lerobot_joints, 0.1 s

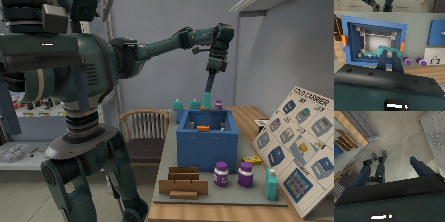R joints -26 113 47 116 -63 97 -138, 354 -325 350, 0 0 -100, 0 -100 0, 110. L joints 112 53 -106 98 -65 98 55, 422 262 276, -24 -5 -97, -19 98 0, 15. Torso joints 486. Base. Camera 676 -506 445, -48 82 -31, 87 49 -5
{"right_j1.pos": -26.1, "right_j2.pos": 112.6, "right_j3.pos": 46.6, "right_j4.pos": 116.5, "right_j5.pos": -63.4, "right_j6.pos": 96.6, "right_j7.pos": -138.4, "right_grip.pos": 100, "left_j1.pos": 111.9, "left_j2.pos": 52.8, "left_j3.pos": -105.6, "left_j4.pos": 97.9, "left_j5.pos": -65.2, "left_j6.pos": 98.5, "left_j7.pos": 55.4, "left_grip.pos": 13, "t1.pos": 486.4, "forward.pos": 0.0, "left.pos": 0.0, "turn_left.pos": 0.0}

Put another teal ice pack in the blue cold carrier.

{"right_j1.pos": -26.1, "right_j2.pos": 112.6, "right_j3.pos": 46.6, "right_j4.pos": 116.4, "right_j5.pos": -63.4, "right_j6.pos": 96.6, "right_j7.pos": -138.4, "right_grip.pos": 100, "left_j1.pos": 111.8, "left_j2.pos": 54.9, "left_j3.pos": -108.2, "left_j4.pos": 108.4, "left_j5.pos": -64.5, "left_j6.pos": 91.7, "left_j7.pos": 67.5, "left_grip.pos": 0, "t1.pos": 486.2, "forward.pos": -0.2, "left.pos": 0.1, "turn_left.pos": 0.0}
